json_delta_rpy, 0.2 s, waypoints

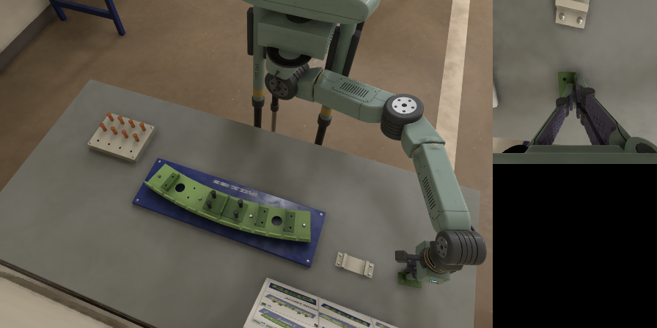R 655 488 883, -1 0 -100, -98 -18 1, 2. Base. Camera 985 176 1823, -45 -20 -87, -36 93 -3

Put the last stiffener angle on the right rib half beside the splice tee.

{"arm": {"position": {"x": -0.3, "y": -0.6, "z": 19.0}, "grip": 0.00}, "base": {"forward": -0.1, "left": 0.0, "turn_left": 0.0}}
